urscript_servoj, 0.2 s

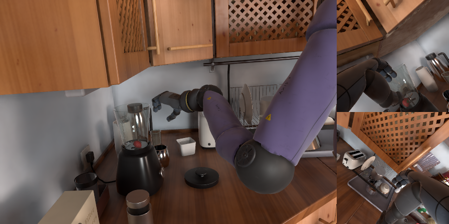R joints 107 10 -73 102 -108 106 -94, 414 13 571, 0 0 -100, 100 0 0, 83, tips 17 -11 104, 26 92 107, 7 92 107. L joints -20 31 29 117 -23 -55 69, 358 629 304, 46 47 -75, -31 -71 -63, 37, tips 17 -14 105, 26 -67 107, 7 -67 107. Torso joints 612. Camera -419 544 512, 96 9 -26, 7 -99 -8
servoj([1.8596, 0.1754, -1.2709, 1.7737, -1.8867, 1.8585, -1.6441]) # right
rq_move(0) # right
set_thumb([0.017, -0.011, 0.104]) # right
set_index([0.026, 0.092, 0.107]) # right
set_middle([0.007, 0.092, 0.107]) # right
servoj([-0.3521, 0.5333, 0.4975, 2.0347, -0.3997, -0.9613, 1.2069]) # left
rq_move(141) # left
set_thumb([0.017, -0.014, 0.105]) # left
set_index([0.026, -0.067, 0.107]) # left
set_middle([0.007, -0.067, 0.107]) # left
set_torso([0.612])

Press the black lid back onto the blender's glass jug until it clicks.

servoj([-0.3573, 0.4200, 0.4820, 1.9792, -0.4250, -0.8168, 1.3247]) # left
rq_move(142) # left
set_thumb([0.017, -0.014, 0.106]) # left
